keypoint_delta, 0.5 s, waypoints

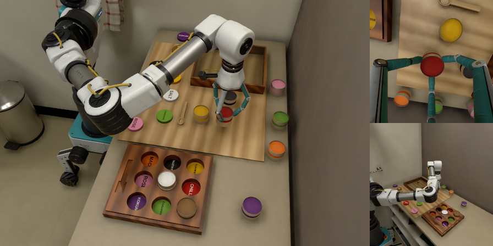R 128 780 675, 0 100 0, 48 0 88, 46, tips 0 -28 197, 26 17 199, -25 16 199. Base. Camera 870, 0 78 63, 100 1 0

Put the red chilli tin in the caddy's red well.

R440490379499500520501500484t500531490i459473481m541475481 B500500500
